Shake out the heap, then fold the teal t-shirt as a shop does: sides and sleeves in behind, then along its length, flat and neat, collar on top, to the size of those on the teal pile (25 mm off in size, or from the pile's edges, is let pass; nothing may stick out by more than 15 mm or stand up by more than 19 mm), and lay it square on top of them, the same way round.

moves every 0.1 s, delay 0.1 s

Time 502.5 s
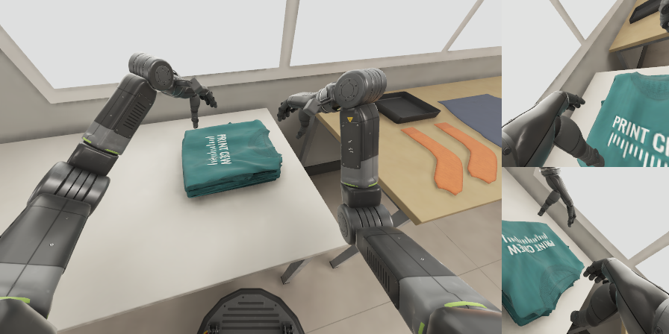C548 R532579369488598518447479582071t514504624i521589625m504590625r488590621l473590609e568598298 L461581391506599513458514410096t515513623i521394624m504394625r488393622l472396602e411572304 E500542

hold
hold
hold
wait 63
R504500495502499501500t501497500i500504500m500503500r500503500l500505498 L506499500
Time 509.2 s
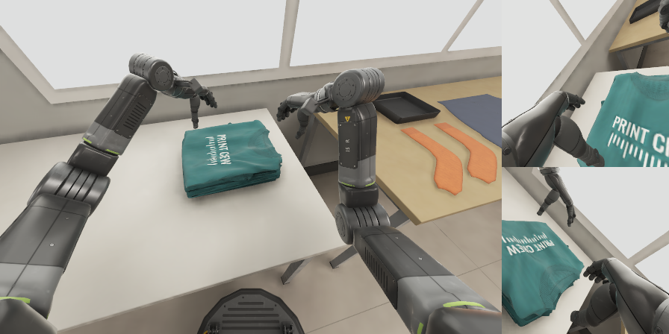C548 R531579369489598518447479582071t514504624i521589625m504590625r488590621l473590609e566598298 L461581391506599513458514410096t515513623i521394624m504394625r488393622l472396602e411572304 E500542

R508502491503497503500t501491500i500509500m500509500r500509500l500507497e512509492 L512499502499500500500
R513504486505496504500t500491500i500509500m500509500l500507497e521514485 L520500504498499501500
R516506483507495506500i500506500r500506500l499507497e521519480 L525501506
R517507481508494507500e515522477 L528503506498498501500
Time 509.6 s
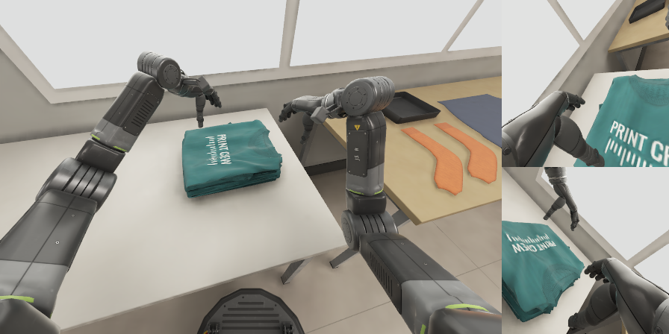C548 R535580366484596522445473579088t515496624i521598625m504598625r488599622l473594607e571601295 L466582392505599511459512410096t515513623i521394624m504394625r488393622l472396602e415571305 E500542

R517507481507494507500e505523477 L527504506498498501500
R517506481507494506500e503521477 L526504506
R516507481508494506500l500502499 L526505506499499501500
R516508481508494506500 L526506506498498501500
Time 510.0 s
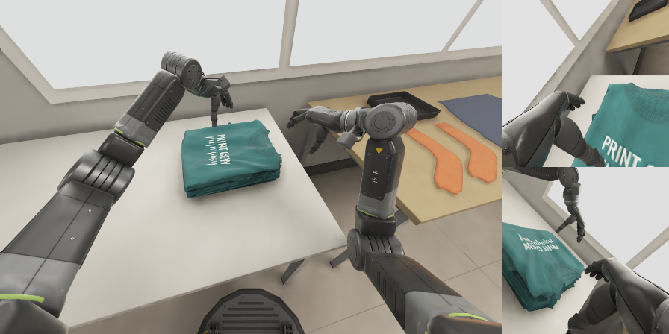C548 R541583359473591530442459570090t515495624i521599626m504599625r488600622l472598606e574610286 L477584395504600509461510409096t515513623i521394624m504394625r488393622l472396602e423569309 E500542

R517507481507494507500 L527507506498498501500
R517507481507494507500 L527508506498498501500
R516507481507495506500 L526509505
R513506485506496505500 L525509504499498501500
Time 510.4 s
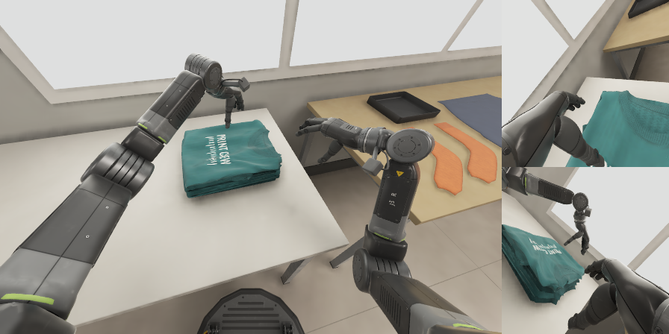C548 R547586352462585537441447561090t515495624i521599626m504599625r488600622l472599605e577617275 L487587398502600505463506407096t515513623i521394624m504394625r488393622l472396602e434567312 E500542

R509504489504497504500 L523511503498498501500
R505502494502498502500 L523512502
L522514501499499500500
L518512500499499501500
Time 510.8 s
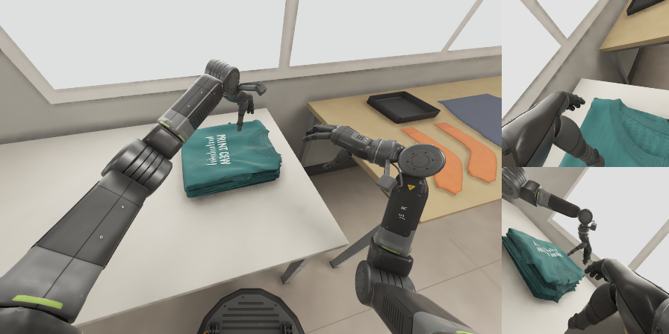C548 R550588348457581540441441555090t515495624i521599626m504599625r488600622l472599605e577621269 L497592399501600503465503407096t515513623i521394624m504394625r488393622l472396602e444566313 E500542

L512509500499499501500
L506505500
L502504499
L499505499
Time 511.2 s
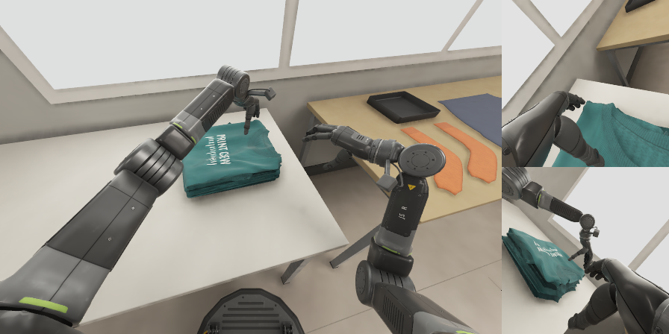C548 R550588348457581540441441556090t515495624i521599626m504599625r488600622l472599605e577621269 L502596400500600502465502406096t515513623i521394624m504394625r488393622l472396602e450565313 E500542

L499507498
L499509498
L500509499
L499509499e499501500
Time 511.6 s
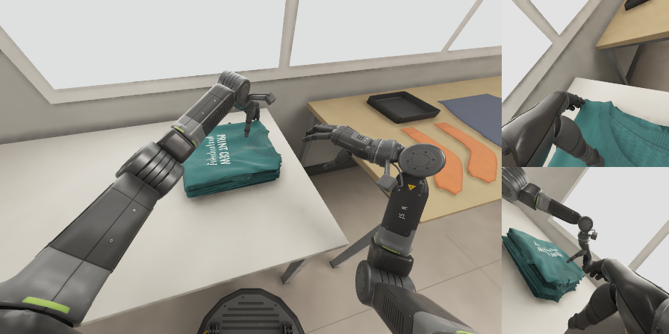C548 R550588348457581540441441556090t515495624i521599626m504599625r488600622l472599605e577621269 L502599399500600502465502406096t515513623i521394624m504394625r488393622l472396602e450567312 E500542

L499509499
L499508499
L500508498
L500507498
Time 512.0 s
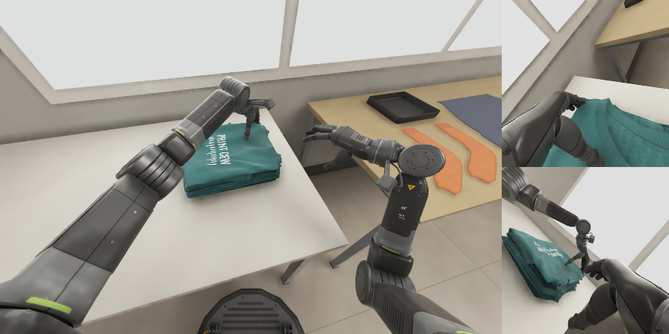C548 R550588348457581540441441556090t515495624i521599626m504599625r488600622l472599605e577621269 L502604400500600502466502406096t515513623i521394624m504394625r488393622l472396602e449568312 E500542

L499505498
L498502499
hold
L499500499m499500500
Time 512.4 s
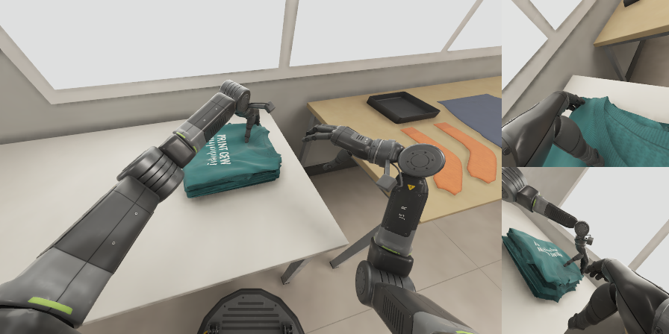C548 R550588348457581540441441556090t515495624i521599626m504599625r488600622l472599605e577621269 L502606400500600502465502406096t515513623i521394624m504394625r488393622l472396602e449570312 E500542

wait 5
R498499499
hold
hold
hold
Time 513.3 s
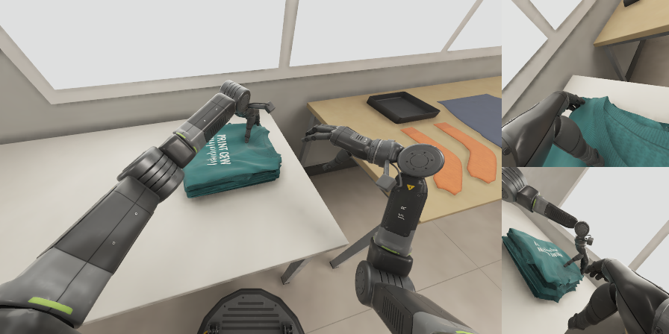C548 R550588348457581540441441556090t515495624i521599626m504599625r488600622l472599605e577621269 L502606400500600502465502406096t515513623i521394624m504393626r488393622l472396602e449570312 E500542

Lm500499501
hold
hold
Lm501500500
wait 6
L499493499m500500499
L499485499
L497474498
L494469496500499499500
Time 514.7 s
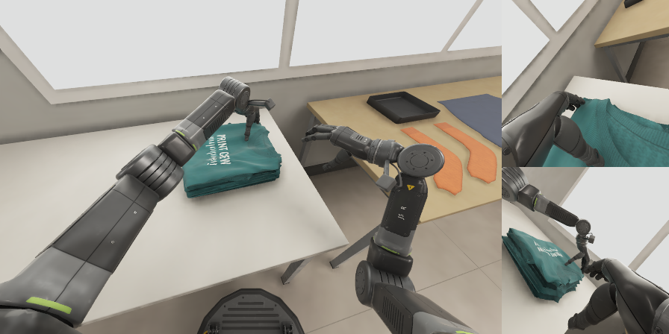C548 R550588348457581540441441556090t515495624i521599626m504599625r488600622l472599605e577621269 L502602400500600502466502406096t515513623i521394624m504393625r488393622l472396602e449569312 E500542

L488468493501498499500
L482471490502498499500
L476476488
L474480486501498499500
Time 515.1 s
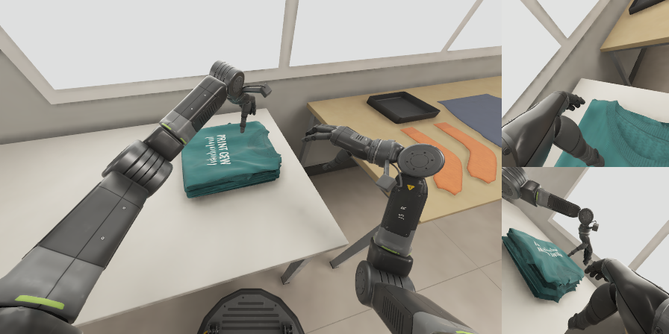C548 R550588348457581540441441556090t515495624i521599626m504599625r488600622l472599605e577621269 L498592397501600504467504406096t515513623i521394624m504393625r488393622l472396602e443566313 E500542

L474482484501498499500
L474482482502498499500
L474484481501498500500
L474486480501498500500
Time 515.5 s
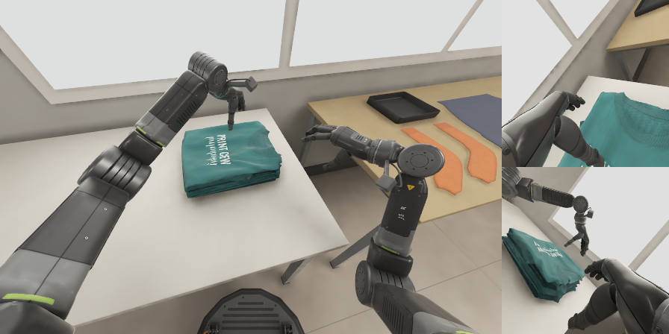C548 R550588348457581540441441556090t515495624i521599626m504599625r488600622l472599605e577621269 L487584391502600507470507405096t515513623i521394624m504393625r488393622l472396602e432568311 E500542

L474488479501498500500e471502492
L475490478501498499500
L479493481
L485495486500499500500
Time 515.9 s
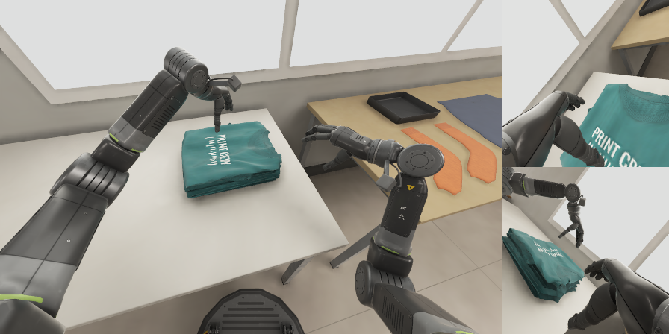C548 R550588349457581540441441556090t515495624i521599626m504599625r488600622l472599605e577621269 L477580383503600509473509404096t515513623i521394624m504393625r488393622l472396602e420570308 E500542

L492497492
hold
hold
hold
hold
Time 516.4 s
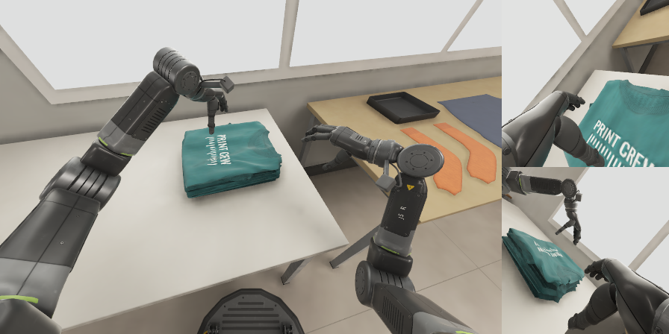C548 R550588349457581540441441556090t515495624i521599626m504599625r488600622l472599605e577621269 L474579380502600508474509404096t515513623i521394624m504393625r488393622l472396602e416571306 E500542

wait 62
R500497499t500497500i500503500m500503500r500503500l500502499 L494496494501499500500
R501496498t501493499i500506499m500507500r500506500l499505497 L487493489
R502493496501500500500m500507500r500506500 L478489483503498499500
R503492495i500503499r500504500 L471488479503498499500
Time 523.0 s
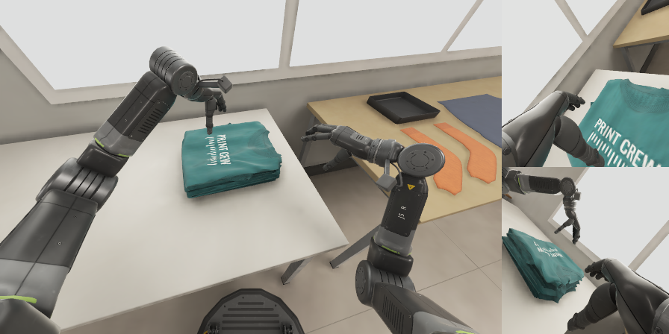C548 R550587348457581540441441556096t515491624i521603625m504602625r488603622l472601604e577621269 L472578379502600509474509404096t515513623i521394624m504393625r488393622l472396602e413571305 E500542

R503491495 L468487477503497499500
R503492496500501501500 L468488477503497499500
R503492496 L469489477503497499500
R504492495 L468490476503498499500
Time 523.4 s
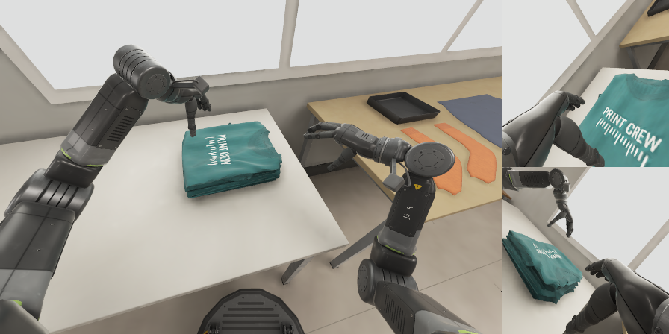C548 R551585347457581541441441555096t516488623i521606624m504606625r488607622l472601604e579620270 L462574372503599514478514404096t515513623i521394624m504393625r488393622l472396602e403573299 E500542

R504491495501500500500 L467492476503498500500
R504491495 L467494477504497499500
R503491496 L466496477503497499500
R503492496500501500500 L466498477503498499500e470498468
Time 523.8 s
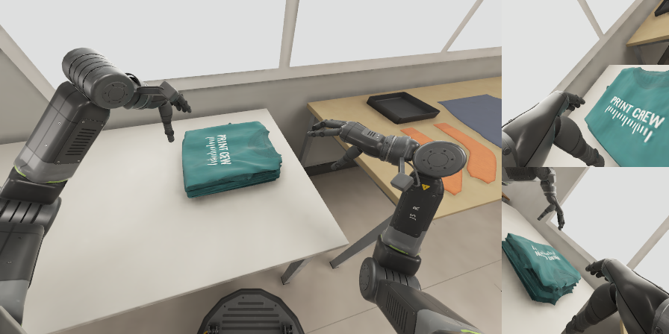C548 R553582346457580541442440555096t516488623i521606624m504606625r488607622l472601604e580619270 L449571363503598519481519404096t515513623i521394624m504393625r488393622l472396602e391574290 E500542

R504492496 L467498476503498500500e470496465
R504492495501501501500 L467499476503498500500
R504491495 L467498477502497500500
R504492495 L466499477502497500500
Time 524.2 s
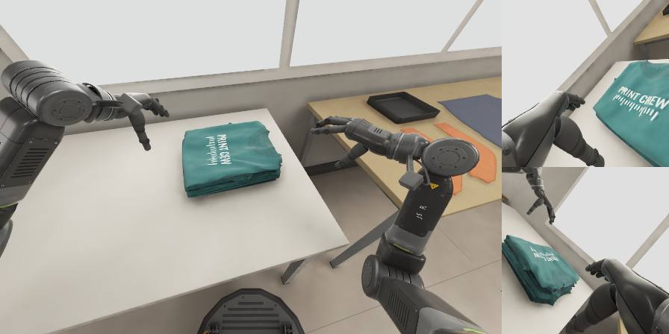C548 R554578344457580542443440556096t516488623i521606624m504606625r488607622l472601604e582618271 L434570353504597524485524404096t515513623i521394624m504393625r488393622l472396602e379573276 E500542

R504492496 L466499477503497500500
R504492496 L466500477503498499500
R504491495 L466499477503498499500
R504491495501501501500 L467498478502498500500
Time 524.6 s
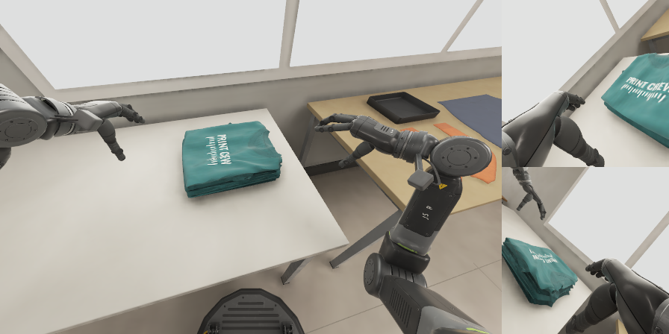C548 R556576343457579543443439555096t516488623i521606624m504606625r488607622l472601604e583617272 L420570344503596528489528405096t515513623i521394624m504393625r488393622l472396602e369568257 E500542

R504493496 L474498482502498500500
R504495498 L481498487e497432454
R503497499 L490498493501499500500e502457475
hold
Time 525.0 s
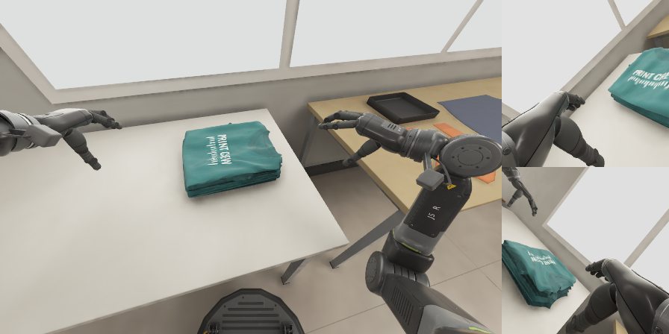C548 R557573342456578544444438555096t516488623i521606624m504606625r488607622l472601604e584617273 L410571338503595530491530405096t515513623i521394624m504393625r488393622l472396602e363544235 E500542

hold
hold
hold
hold
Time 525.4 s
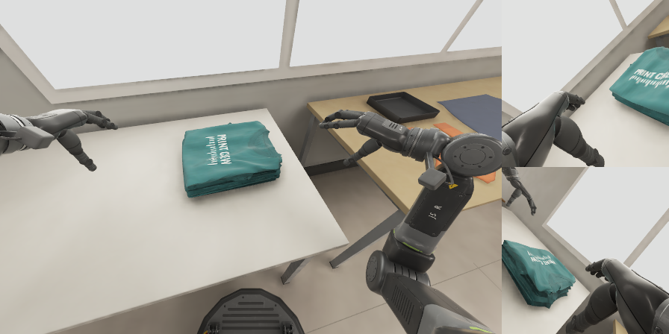C548 R557573342456579544444438555096t516488623i521606624m504606625r488607622l472601604e584617273 L408570337503595531492531405096t515513623i521394624m504393625r488393622l472396602e364540232 E500542

hold
R503500500 L502499499
hold
hold
hold
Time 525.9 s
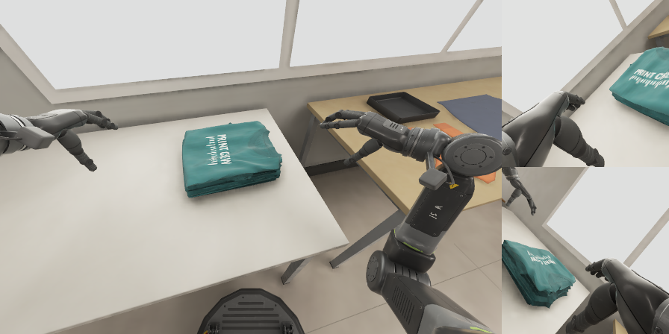C548 R558573342456579544444438555096t516488623i521606624m504606625r488607622l472601604e585616273 L409570337503595531492531405096t515513623i521394624m504393625r488393622l472396602e364540232 E500542

hold
hold
hold
hold
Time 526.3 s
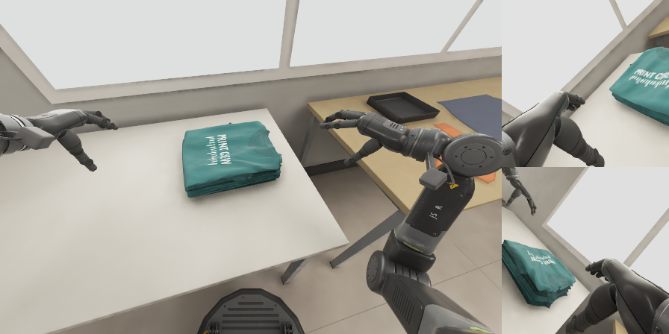C548 R558573342456579544444438555096t516488623i521606624m504606625r488607622l472601604e585616273 L409570337503595531492531405096t515513623i521394624m504393625r488393622l472396602e364540232 E500542

hold
hold
hold
